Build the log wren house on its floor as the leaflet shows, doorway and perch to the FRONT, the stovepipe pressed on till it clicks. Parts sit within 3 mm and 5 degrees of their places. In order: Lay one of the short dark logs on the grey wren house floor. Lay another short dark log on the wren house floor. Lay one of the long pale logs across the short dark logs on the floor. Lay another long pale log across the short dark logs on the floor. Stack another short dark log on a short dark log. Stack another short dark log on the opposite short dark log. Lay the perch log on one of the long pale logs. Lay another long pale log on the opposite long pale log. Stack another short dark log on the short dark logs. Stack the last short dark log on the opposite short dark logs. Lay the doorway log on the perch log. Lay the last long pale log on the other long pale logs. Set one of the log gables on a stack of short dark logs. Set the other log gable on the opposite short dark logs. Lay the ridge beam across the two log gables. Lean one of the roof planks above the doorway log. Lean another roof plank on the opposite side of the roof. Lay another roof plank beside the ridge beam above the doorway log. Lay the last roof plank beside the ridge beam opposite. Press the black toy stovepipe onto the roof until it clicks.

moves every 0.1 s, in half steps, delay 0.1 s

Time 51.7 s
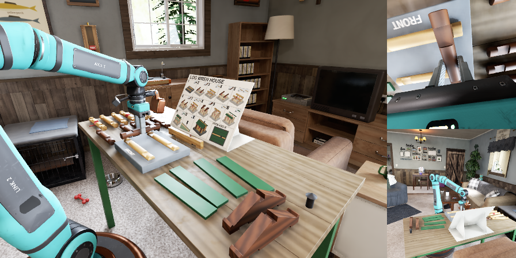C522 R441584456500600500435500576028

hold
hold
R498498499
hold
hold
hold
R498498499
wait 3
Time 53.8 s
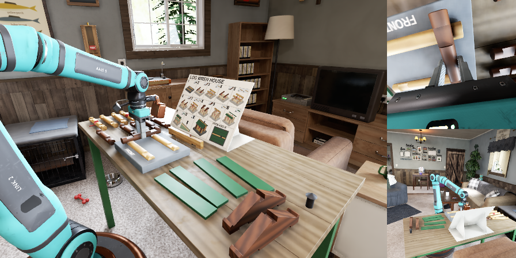C522 R441590456500600500437500578028

R498512499
R498510499
hold
R498498499
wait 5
R498498499500500500515
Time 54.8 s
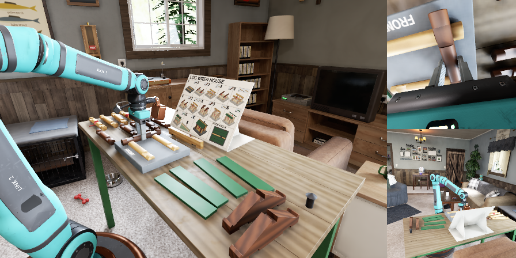C522 R441591456500600500437500577028

hold
hold
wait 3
R500480497
R500462500500498500500
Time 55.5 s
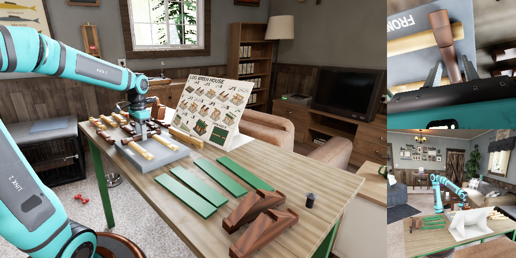C522 R441591456500600500437500577043

R499448514500488500500
R497450532500476500500
R497460547500466500500
R496472554500460500504
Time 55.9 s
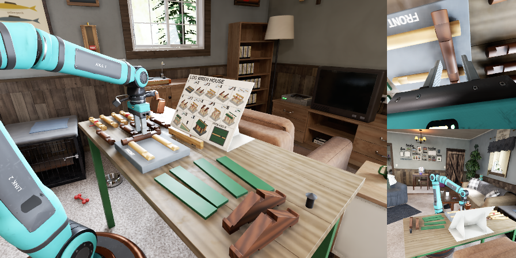C522 R441583460500600500430500571043

R494484558500456500500
R495490559500454500500
R495494558500454500500
R495496557501456502500
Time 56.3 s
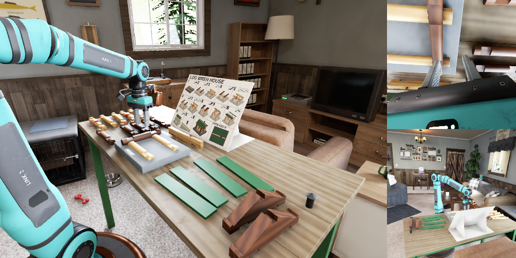C522 R440580470500600499413501549047

R496498558501456502500
R497500558503456501500
R495500559502456499500
R495500557502456499500
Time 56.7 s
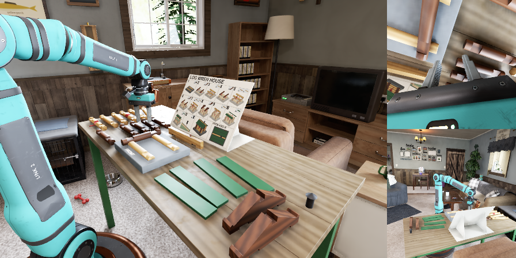C522 R440580481500600500403500523047

R495502558500456500500
R497504557500456500500
R497506558500456500500
R497506558502456500500
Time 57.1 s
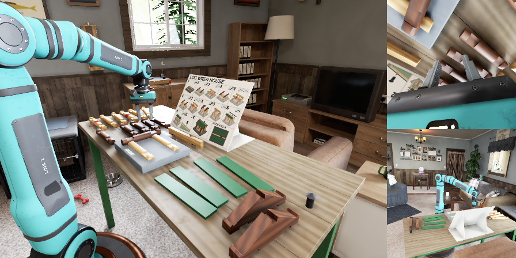C522 R439581492500600499400500495047

R495510558502456500500
R495510556500454500500
R495514556500454500500
R497514558500456500500
